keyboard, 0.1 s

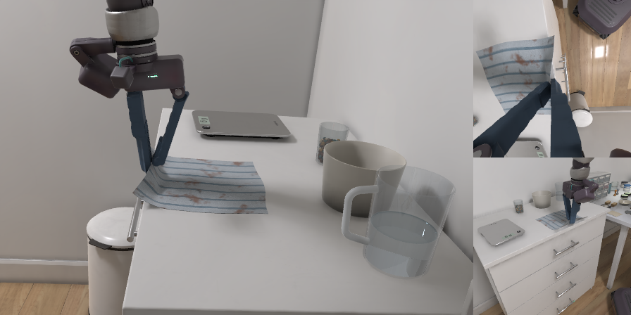R -116 332 780, 15 99 1, -98 15 -9, 1. Camera 1201, 3 36 93, 100 -9 0

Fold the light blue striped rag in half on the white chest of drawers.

> x1
